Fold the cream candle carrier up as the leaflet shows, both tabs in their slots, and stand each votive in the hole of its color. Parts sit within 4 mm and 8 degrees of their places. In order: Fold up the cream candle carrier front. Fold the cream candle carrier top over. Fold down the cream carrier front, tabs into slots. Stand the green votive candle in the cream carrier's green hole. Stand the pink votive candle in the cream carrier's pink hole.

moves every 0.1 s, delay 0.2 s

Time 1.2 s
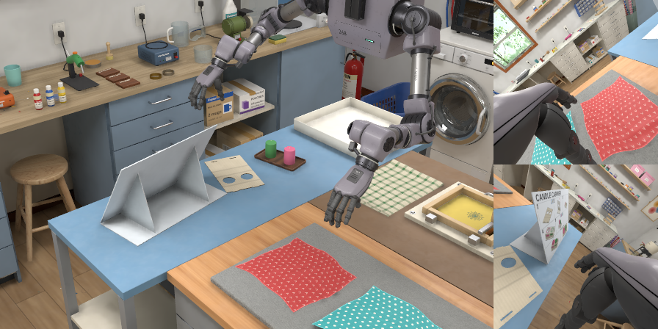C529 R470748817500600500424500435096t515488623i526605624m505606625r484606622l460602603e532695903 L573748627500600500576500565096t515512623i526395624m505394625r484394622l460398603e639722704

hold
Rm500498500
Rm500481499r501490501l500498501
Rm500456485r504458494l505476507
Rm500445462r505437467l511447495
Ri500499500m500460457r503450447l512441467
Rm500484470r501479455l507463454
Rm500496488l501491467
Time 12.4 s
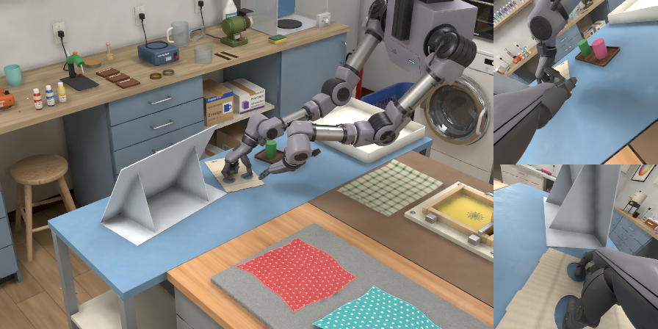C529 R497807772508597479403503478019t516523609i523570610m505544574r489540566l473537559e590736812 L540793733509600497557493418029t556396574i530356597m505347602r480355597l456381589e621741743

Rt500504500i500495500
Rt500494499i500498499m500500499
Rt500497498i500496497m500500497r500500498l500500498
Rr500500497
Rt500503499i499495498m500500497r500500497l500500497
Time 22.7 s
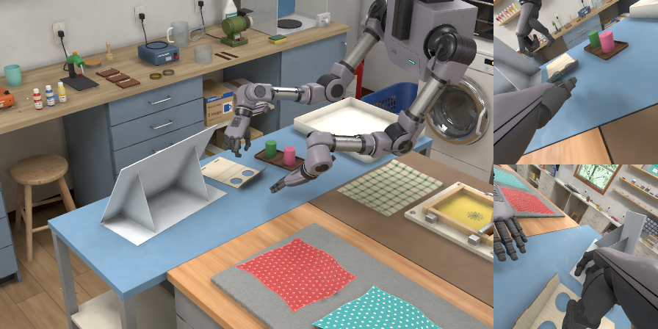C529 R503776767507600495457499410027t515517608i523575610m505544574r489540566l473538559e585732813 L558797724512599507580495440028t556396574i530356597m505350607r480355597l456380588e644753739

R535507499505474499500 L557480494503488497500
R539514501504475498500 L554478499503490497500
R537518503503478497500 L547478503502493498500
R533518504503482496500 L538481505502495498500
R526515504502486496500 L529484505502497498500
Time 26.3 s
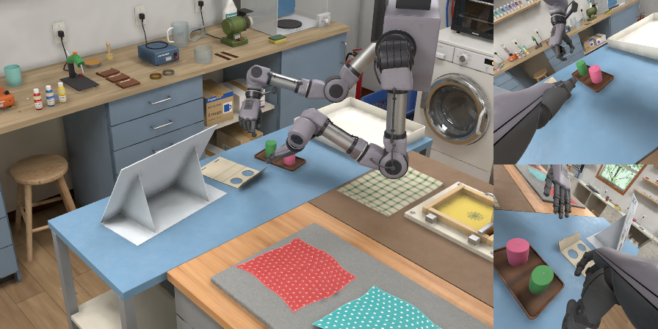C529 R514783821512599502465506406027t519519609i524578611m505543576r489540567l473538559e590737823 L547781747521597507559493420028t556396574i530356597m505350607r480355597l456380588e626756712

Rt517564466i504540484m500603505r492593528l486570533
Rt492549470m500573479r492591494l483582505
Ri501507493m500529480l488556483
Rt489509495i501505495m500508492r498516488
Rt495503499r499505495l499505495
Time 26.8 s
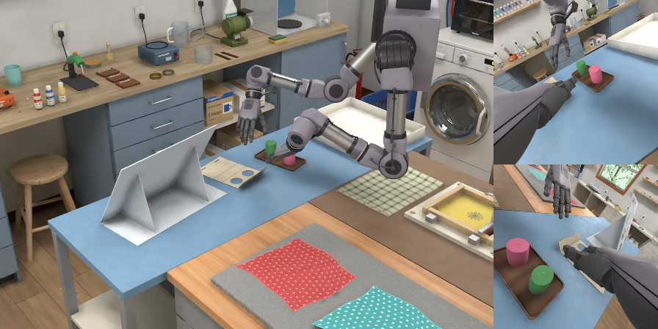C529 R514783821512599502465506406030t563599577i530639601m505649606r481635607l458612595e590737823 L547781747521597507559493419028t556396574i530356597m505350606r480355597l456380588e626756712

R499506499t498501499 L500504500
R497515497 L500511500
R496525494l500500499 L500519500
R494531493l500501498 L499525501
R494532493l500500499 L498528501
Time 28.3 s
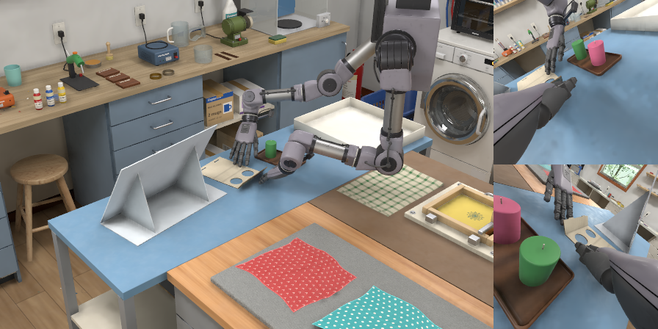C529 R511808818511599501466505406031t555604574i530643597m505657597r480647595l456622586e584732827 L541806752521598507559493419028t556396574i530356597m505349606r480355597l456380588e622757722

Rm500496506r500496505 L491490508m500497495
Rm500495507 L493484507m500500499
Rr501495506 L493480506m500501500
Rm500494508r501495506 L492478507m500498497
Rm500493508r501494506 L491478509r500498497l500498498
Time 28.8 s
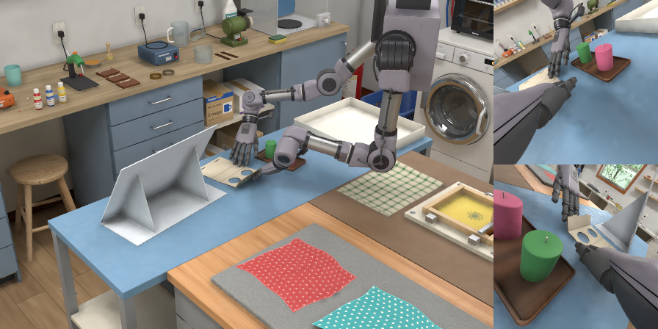C529 R510808818510599500465504406032t555604574i530643597m505658597r480647594l456622586e584732828 L535801757521598507559493420028t556396574i530356597m505350607r480357599l456379588e617757726

Rr501495506 L489479511r500497496
Rm500493508r501495506 L487481512l500499499
Rm500491510 L486483513m500494493r500497497l500499499
Rm500490510 L486487514m500493492
Rm500490511 L488491511m500493491r500498498
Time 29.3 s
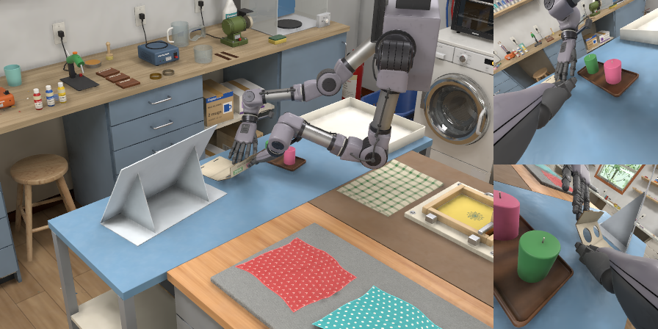C529 R510808818510600499464503407031t555604574i530643597m505657598r480645597l456622586e584732828 L530791761521598507559493420027t556396574i530356597m505353609r480357599l456378586e610756733

L493495508m500493490
Ri500501499 L502500500m500494491r500500501
Rm500490510 L511506492m500494490
Ri500502498m500490511 L518513485m500494490r500501501
Rm500489511 L520518484m500495490r500499499
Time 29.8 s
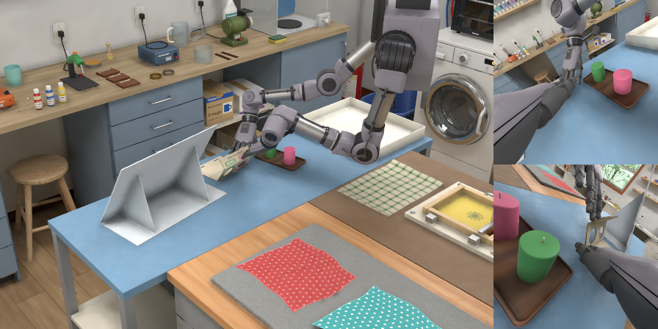C529 R510808818510600499464503407030t555604574i530642598m505655600r480645598l456622586e584732828 L527788764521598507559493420029t556396574i530356597m505348605r480354597l456377585e609755735

L516522487m500497492
Ri500499501m500489511 L511525491m500498495r500498498
Rm500489511r500496503 L503525497m500499498r500499498
Rm500489512 L496521503m500499501
L493513506m500501505r500501500
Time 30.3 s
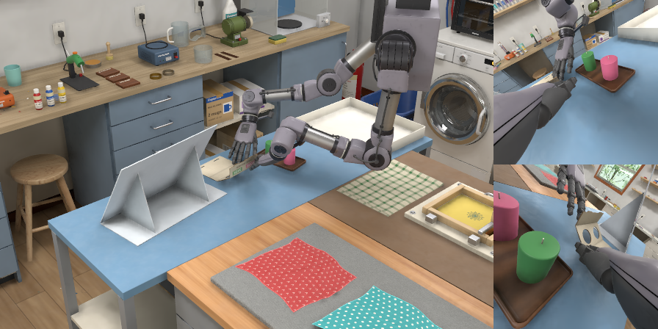C529 R510808818509600499464502407030t555604574i530643597m505654601r480644598l456622586e584732828 L534798758521598507559493420031t556396574i530356597m505343593r480354597l456377585e616757727

L496506504m500502505r500501501
Rr500497503 Lm500502504
Rm500489511r500498503 Lm500502504
Lm500502503
hold
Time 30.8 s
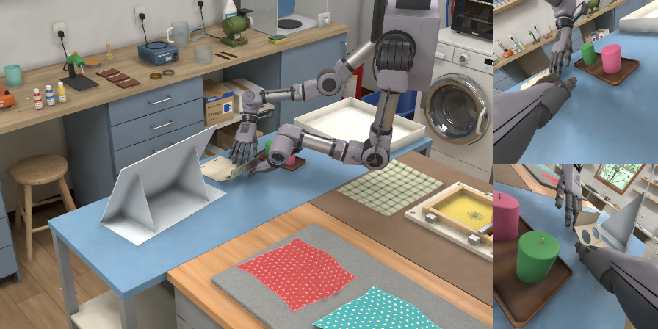C529 R510808818509600499464502407030t555604574i530643597m505654601r480643598l456622586e584732828 L532803759521598507559493420030t556396574i530356597m505345599r480355597l456377585e614757729

Rm500488512
hold
Rm500487512
L503500500
hold
Rr500498502 L502501500
Rm500487513
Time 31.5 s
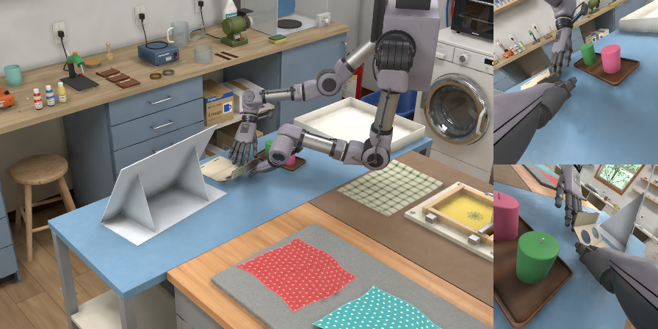C529 R510808818509600499464502407030t555604574i530643597m505654601r480644599l456622586e584732828 L532803759521598507559493420029t556396574i530356597m505347602r480355597l456377585e615757729

Rr500499502
R505506501r500499501
R504503501 L501501500500501499500
R502500500r500498502 L500501499501502499500
R501496500r500499501 L500501500501502499500
R500492500 L500501500500502499500
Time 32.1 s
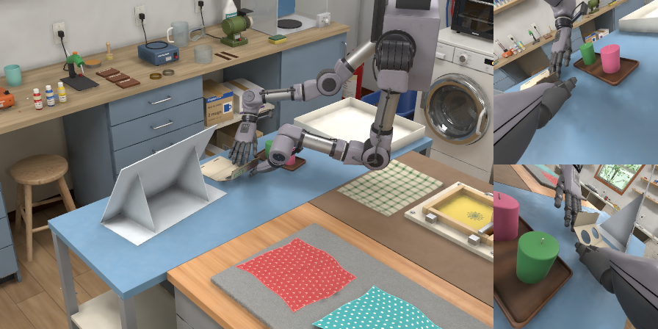C529 R510807818510600499464503407029t555604574i530643597m505653602r480643599l456622586e584732827 L532803759521597507558493419029t556396574i530356597m505347602r480355597l456377585e614757728

R501488501r500502498 L500501501500502499500
R501484501m500494505 L499500500501502500500
R499484501502504499500m500501499 L499501500501502500500
R497486503501509499500m500508493 L499501500501502499500
R495492506500514499500m500509491 L499501500500502499500
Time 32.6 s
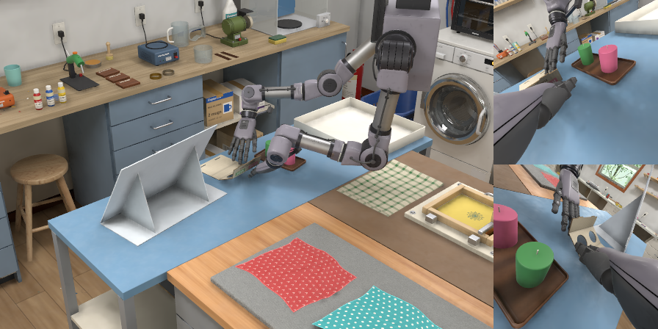C529 R510801818512599502464506407024t555604574i530643597m505641613r480645598l456622586e585733825 L532803759523597507555493417029t556396574i530356597m505347602r480355597l456377585e612756727

R494498507500516499500m500508492 L499501500500502499500
R494503508500517499500m500505495 L499501500501502499500
R495507507499516499500 L498501499501502499500
R496512505499512500500 L499501499500502499500
R497515503500507500500 L499501501500502499500
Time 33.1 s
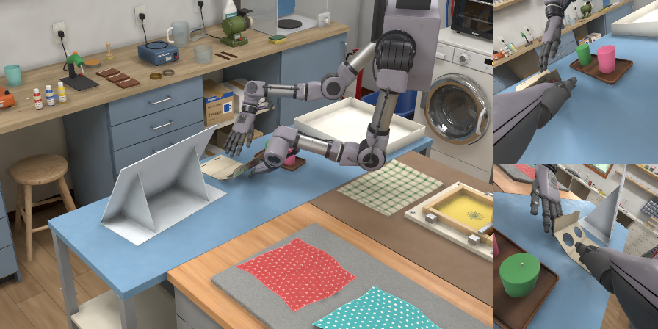C529 R507799821514599499441507419030t555604574i530643597m505653602r480645598l456622586e589736826 L531804759525597507552493415029t556396574i530356597m505347602r480355597l456377585e609756726

R499514501 L499500501501502500500
R500514501500501500500 L499500500501502500500
R503515503
R504515504
R504511504501500500500m500498502r500500499
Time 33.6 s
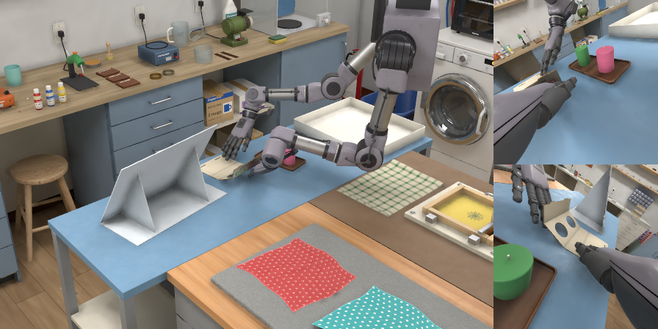C529 R506806822514599497434507425030t555604574i530643597m505654601r480645598l456622586e588736827 L531804759526596507549493413029t556396574i530356597m505347602r480355597l456377585e608756726

Rr500498502
Rm500494507
Rm500495506
Rm500495507 L500500500
Rm500494507r500496505
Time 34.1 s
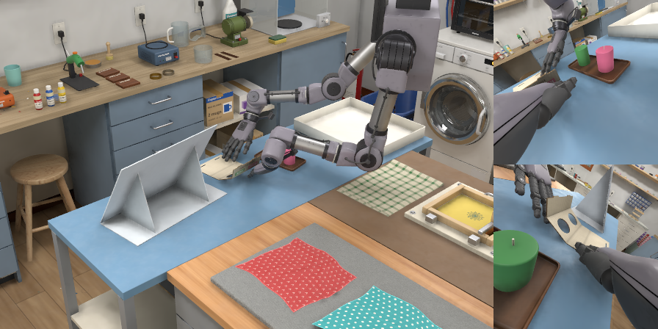C529 R506809823511599495434504425032t555604574i530643597m505658596r480648593l456622586e589736828 L531804759526596507549493413029t556396574i530356597m505347602r480355597l456377585e608756726

Rm500493508
Rm500491511r501495506 L499500500
Rm500492509r501495507
Rm500491510r501494507
Rm500490511
Rm500491510r501494507
R505507502m500491510 L497501508
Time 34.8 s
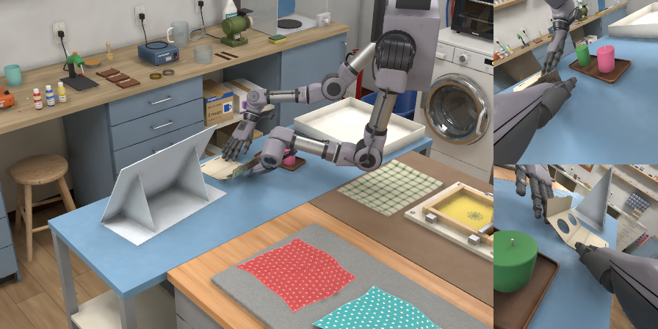C529 R506808823510599495434503425031t555604574i530643597m505656598r480646596l456622586e589737828 L530804759526596507549493413029t556396574i530356597m505347602r480355597l456377585e607756726

R505508503m500490510r501494506 L491502520500501500500
R505509504m500490511r501496505 L486503526
R506510504r501495505 L483503524m500500501
Rr501494506 L483502518
Rr501492508 L485500514m500499500
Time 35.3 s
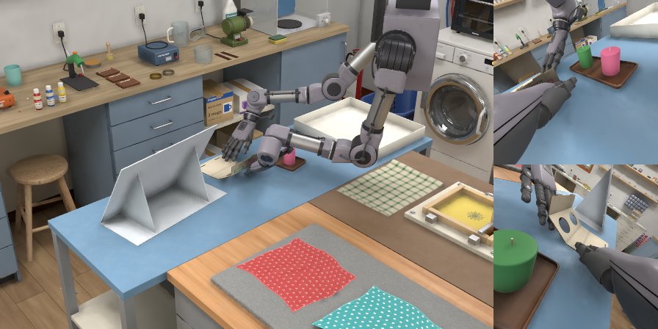C529 R506809823509599495434502425031t555604574i530643597m505656598r480647595l456622586e590737829 L526805766526596507548493412029t556396574i530356597m505347602r480355597l456377585e601754734

Rm500488513 L489500511
R507508500m500488513 L491500510500500500500m500499499
R508508500m500487514r501492508 L492499508m500498497
L493499507m500499498
R509509499m500486514r501492508 L494498508
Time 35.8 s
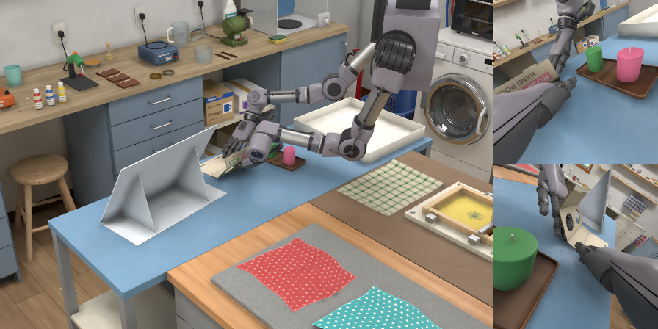C529 R506809824509599494433502425031t555604574i530643597m505656599r480645596l456622586e590737829 L519806773526596507548493412029t556396574i530356597m505348604r480356598l456377585e595752739

R509510498m500486514r501494507 L495497507
Rm500486514 L496495505r500496496
Rm500486514r501494507 L497492504m500496494r499495495
L496489504m500496494
Rm500485514 L495489505m500495493r500497497
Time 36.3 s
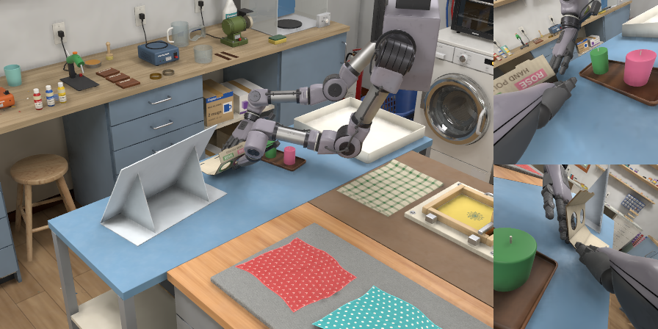C529 R505808824508599494432501427030t555604574i530643597m505654601r480644598l456622586e591738828 L516804775526596507548493413028t556396574i530356597m505350607r480358601l456377585e592751741

L494489506m500495492r500496495
Rm500485514r501494506 L494491506m500494491r499495494
Rm500485514 L494492506m500494490
Rr501495505 L494494506m500493489r499495494
L496496505m500493488r499495493
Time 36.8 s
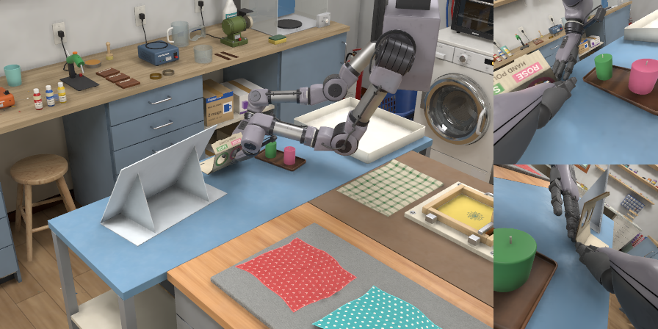C529 R505808824508600494432501427030t555604574i530643597m505654601r480643599l456622586e591738828 L514800777527596506547492412028t556396574i530356597m505350606r480357600l456377585e589749743

Rr501496504 L498497503m500494490r499495493
L504497497m500494490
R508511499 L512497490m500494492r500497495
R508510499r500497504 L519496483r500496494
R508509499m500485515 L523494480r500499499
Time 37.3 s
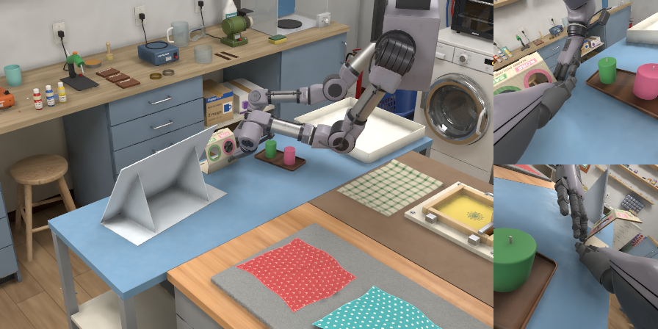C529 R505808824508599494432501426030t555604574i530643597m505654601r480643599l456622586e591738828 L513798778526596506548493412030t556396574i530356597m505346597r480353595l456377585e590750743

R507508499r500497503 L522488480m500497498r500500499
R507506498r501496504 L520484483r500501501
R506506498m500485514r500497503 L514480488m500502505r500502502
Rm500485514r500498502 L510480492r500502502
Rr500499501 L505485496m500502504
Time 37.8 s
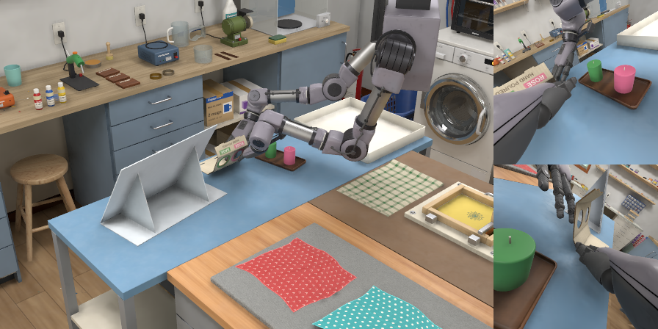C529 R505808824509599494433501426029t555604574i530643597m505653603r480643600l456622586e590737828 L522792769525596507548494412032t556396574i530356597m505341593r480354595l456377585e599754737

Rm500487512 L503493498m500504505
Rr500500499 L502499499m500503504
hold
Rm500487512
Rm500487511r500501500
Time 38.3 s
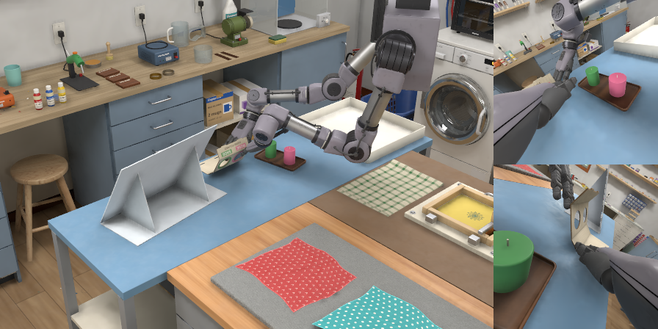C529 R505808824509599494433502426029t555604574i530643597m505653603r480643599l456622586e590737828 L524787768526596507548493412030t556396574i530356597m505346601r480356597l456377585e600754736

hold
Rm500487512 L502501499
Rm500486513
hold
Rr500500499
Rm500486514
Rm500485514r500499500
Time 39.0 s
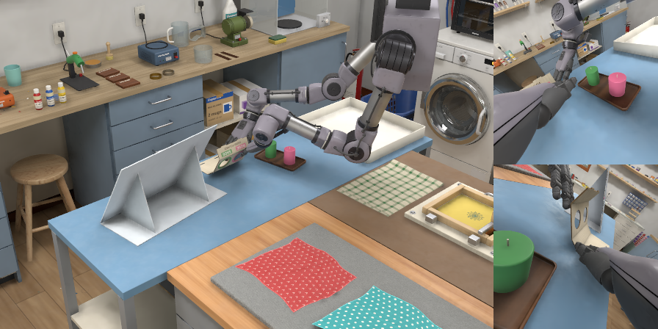C529 R505808824510599494433502426030t555604574i530643597m505653602r480645598l456622586e590737828 L524787768526596507548493412029t556396574i530356597m505347602r480356597l456377585e600754736

Rm500486514r500499501 Lt511509505i499506506m500503503r500500501
Rr500500501 Lt522534522i498516516m500515513r501506507l500502502
Rr500499502 Lt512564539i497529523m500524517r502515514l502507508
Rr500500501 Lt477585545i497529520m500537518r503531520l502510510
Rm500486513 Lt443579529m500527511r503529516l504517514
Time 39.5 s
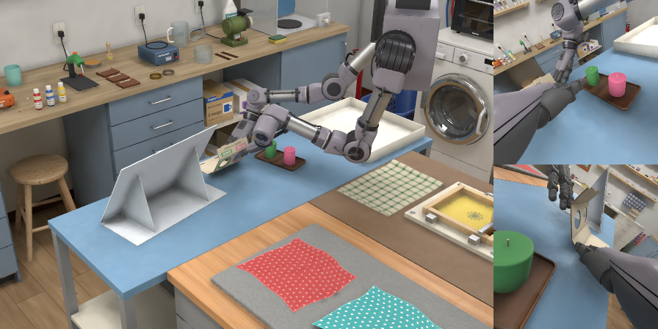C529 R505808824510599494433502426030t555604574i530643597m505654602r480645598l456622586e590737828 L524787768526596507548493412046t577428596i528372612m505361614r481362605l456380588e600754736

Rr500501499 Lt450553510i499511504m500518505l503513510
Rr500499500 Lt472527499i500504502m500509502r501509503l502508506
Rr500497502 Lt487512497m500505500l501503502
Rr500499500
Lm500501500
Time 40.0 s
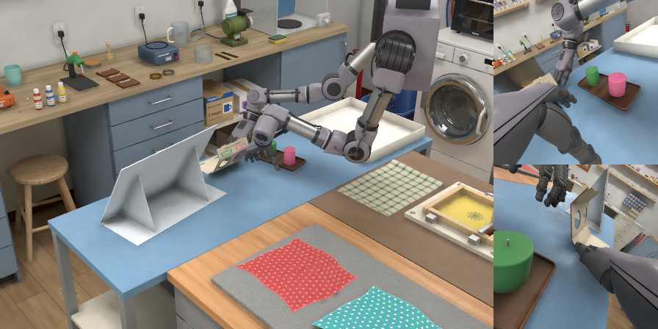C529 R505808824510599494433502426029t555604574i530643597m505653602r480644598l456622586e590737828 L524787768526596507548493412096t519510624i526394624m505393625r484393621l460397603e600754736

Rr500499501
Rr500501500 Ll500501501
hold
Ll500500501
hold
R507508498503499495500 L501500499
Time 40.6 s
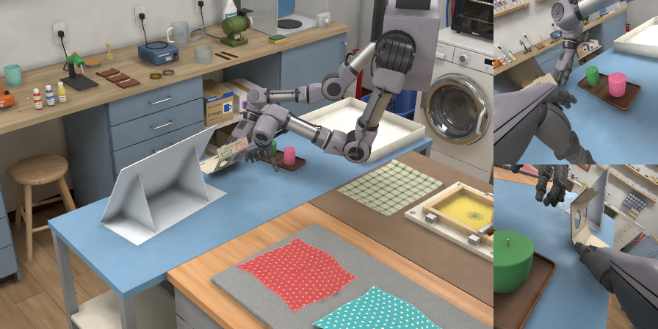C529 R505808824510599494433502426030t555604574i530643597m505653602r480645597l456622586e590737828 L524787768526596507548493412096t515513623i526394624m505394625r484393621l460399604e600754736

R508508496503502495500 L499498497501499504500
R510508494503504495500m500487512 L495496494503497508500
R511508493503505495500m500487512 L493494492504496511500
R510508493503506495500 L489492492505496514500
R510508493503505495500 L488492494507496515500
R510508494503505495500 L488493495508496515500
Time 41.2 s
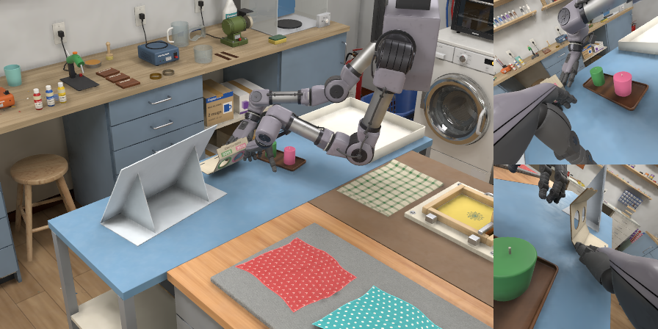C529 R506808822509599493427502431029t555604574i530643597m505653602r480645597l456622586e594740825 L521785766514598512552503414096t515513623i526394624m505394625r484393621l461399604e604755731

R509508495 L487494498508497514500
Rr500501499 L487495501509497513500
Rr500499500 L486495504510497513500
Rr500499500 L486496506511498512500
Rr500499501 L487498509511498510500
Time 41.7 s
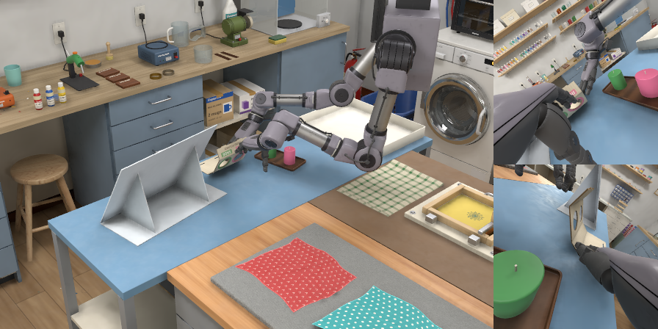C529 R508808820509599493422502437029t555604574i530643597m505653602r480646597l456622586e596741823 L512781766487596527553529420096t515513623i526394624m505394625r484393621l461399604e608756723

L488500510511499508500
Rm500488512 L486502514510500507500
L483503517509500507500
L482504521508500506500
L482505521508500505500
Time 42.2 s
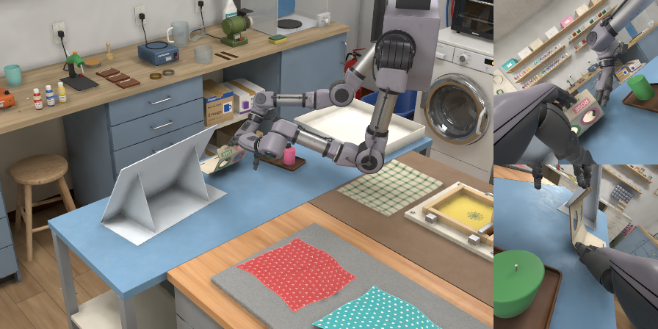C529 R508808820509599493422502437030t555604574i530643597m505653602r480645597l456622586e596741823 L504780772471585543547552429096t515513623i526394624m505394625r484393621l461399604e606756722

L482506521506500503500
L481507521504500502500
Rm500487513 L481508521503500502500
L482509520502500502500
L483512519501500501500
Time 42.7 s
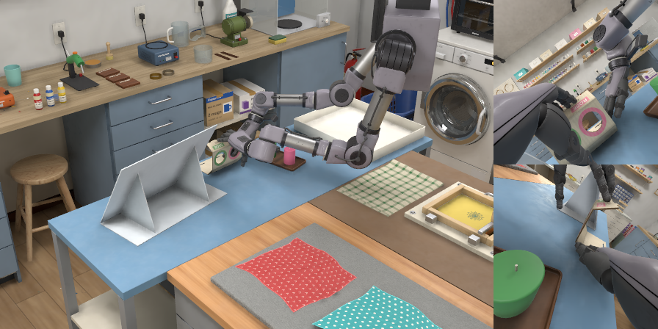C529 R508808821509599493422502437030t555604574i530643597m505654602r480645597l456622586e596742823 L493782784465578553543563435096t515513623i526394624m505393625r484393621l461399604e596753729

L485515516501500501500
Rm500487512 L488518513m500502500
Rr500499500 L492516510
L497511505i500502501
Li500503501m500503501
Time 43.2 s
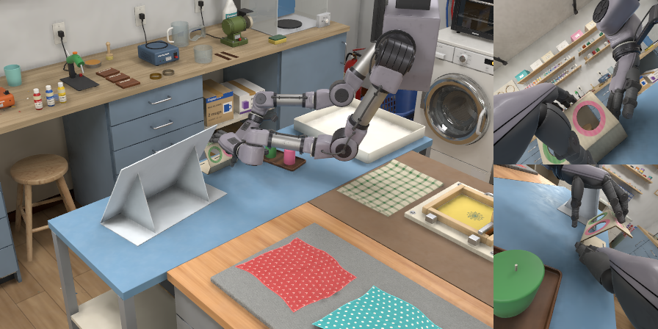C529 R508808821509599493423502437030t555604574i530643597m505653602r480645598l456622586e597742823 L484789793464575555541566437096t515513623i526392624m505392625r484393621l461399604e586749735

hold
Rr500501500 Li500504501
L502502499
Rm500488512 Li500502501
Lm500499500
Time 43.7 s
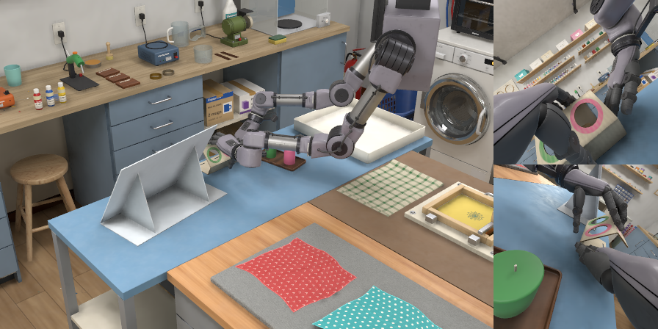C529 R508808820509599493423502437029t555604574i530643597m505653602r480645597l456622586e596741823 L483790794463575555542566437096t515513623i526395625m505394626r484393621l461399604e585749735

hold
L501501500498500499500t500497501m500502499r500504500l501503501
L499500502496500497500t500493502m500507500r501506500l501504502
L496500505493500495500t500490501i500501500m500510500r501506500l501504502
L494501506490500494500t500498501i500502501m500500501l500499500
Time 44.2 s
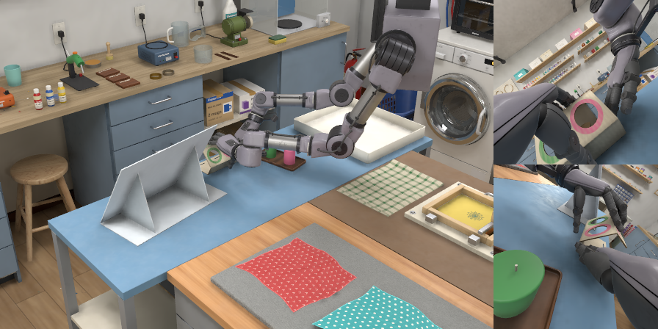C529 R508808821509599493423502437030t555604574i530643597m505654602r480645597l456622586e596742823 L483790795465577553543564436096t515510624i526395625m505396625r484397621l462404606e585749736

L493502508488500492500t500498501i500503501m500499501
L492502509486500491500
L492503510485500490500t500493501i499507501m500505499r500504500l500502501
L493506509484500490500r500505500
Rm500487513 L494508507483500489500t500493501m500504500
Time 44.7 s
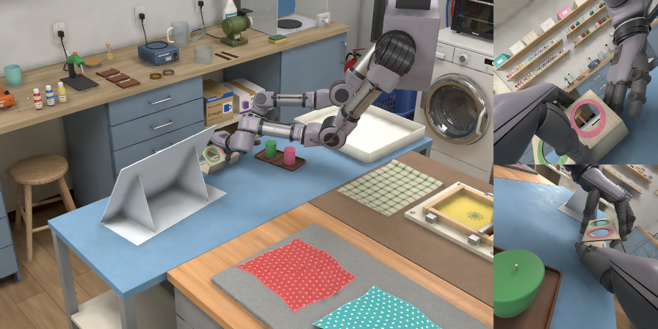C529 R508808821509599493423502437030t555604574i530643597m505654602r480645597l456622586e596742823 L479791798477591535550542424092t515505625i526398625m505398626r485401621l462404606e578743746

L496507506483500490500t499491501i500506501m500503500r500503500l500502501
L497507504484500490500t499490501i500507501
Rm500487512 L498507503484500490500t499490501i500507501m500503500l500502501
L498506502486500491500t500489501i500508501m500503500r500501500
L499505502488500493500t500488501i500509501m500504500r500502500l500502501
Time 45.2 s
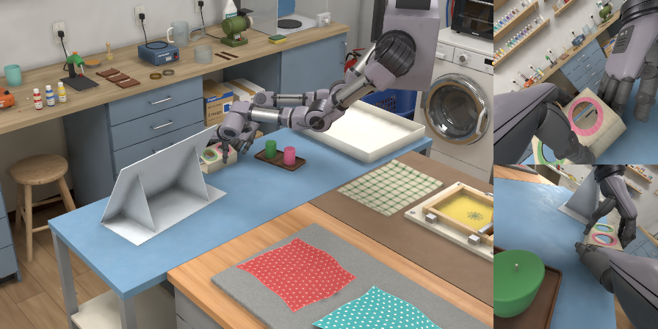C529 R508808821509599493422502437030t555604574i530643597m505654602r480645597l456622586e596742823 L477795800496600508555509417083t515501625i525401625m505403625r485406621l462407608e566730756

Rm500487512 L500503500492500496500t500487501i500509501
L501501500496500498500t500486500i500509501m500503500r500502500
Lt500484500i500509501m500503500l500501500
Lt500487500i500509501m500503500r500502500l500502501
Lt500492500i500506500m500502500
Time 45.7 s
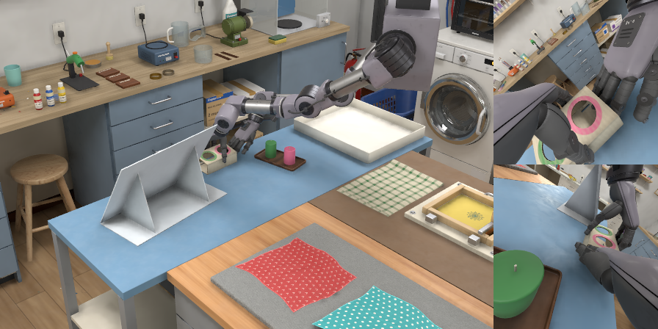C529 R508808820509599493422502437030t555604574i530643597m505653602r480645597l456622586e596741823 L477797800503600495556494417076t515497625i525405626m505407625r485409621l463409608e560722759

Ri500501499m500487513r500500499 Lt500496500i500504500m500500501
Lt500498500i500502500m500499500
Rr500499500 Lt500499500i500501501m500498500
Lt500499500
Rr500500501 Lt500499500i500502500m500499500
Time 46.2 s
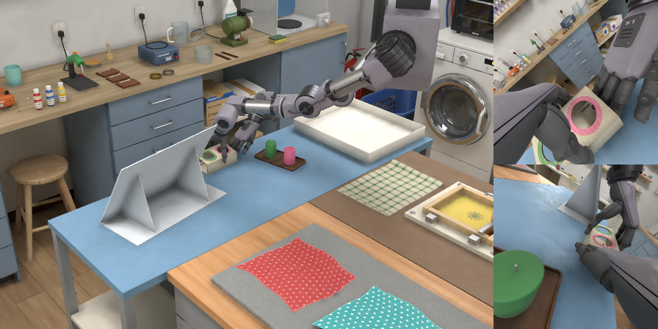C529 R508808821509599493422503437030t555604574i530644597m505654601r480645596l456622586e596741823 L477796801503600496556495417080t515500625i525404625m505406625r485410621l463411609e560722760

Rr500500501 Lt499499500i500502500
Rm500486513 Lt499499500
hold
Lt499499500
hold
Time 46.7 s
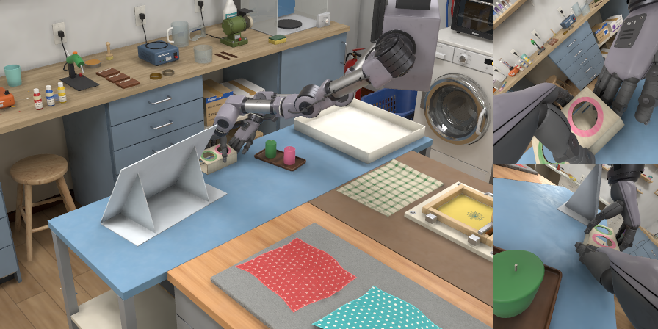C529 R508808821509599493423502437030t555604574i530644597m505653602r480645597l456622586e596741823 L477796801503600496556495417083t515502624i525403625m505405625r485410621l463411609e560722760

L502503499
L502507499t500499500
Ri500500499 L502510499
L502511499
Ri500500499 L502509499
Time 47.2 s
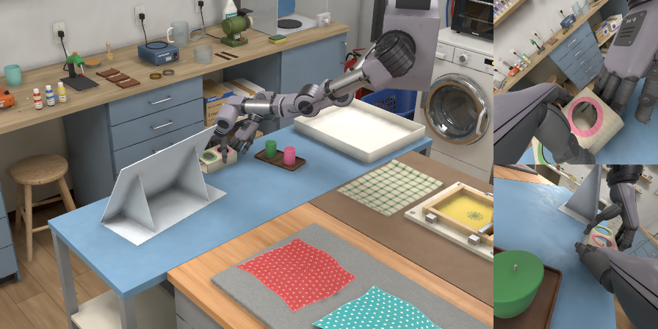C529 R508808820509599493423502437030t555604574i530643597m505653602r480645597l456622586e596741823 L477798801503600496556495417084t515503624i525403625m505405625r485410621l463411609e559721760

R506507498i500500499r500499501
Ri500499500m500486514
hold
Ri500501499
Ri500502498 Ll499497499
Rm500485514
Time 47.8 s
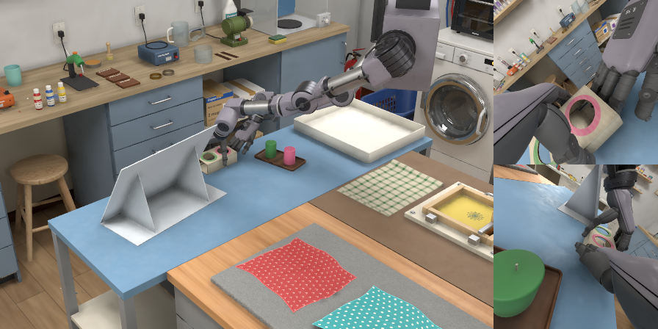C529 R508808821509599493423502437028t555604574i530640599m505654601r480645597l456622586e596741823 L477800801503600496556495417085t515504624i525403625m505405625r485410621l463408608e558719760

Ri500503498
Rr500499502 Ll500499499
hold
Ri500503497r500499501 Ll500498499
Ri500503497
Ri500503497r500499501
R507508499502499495500r500500499
Ri500499500
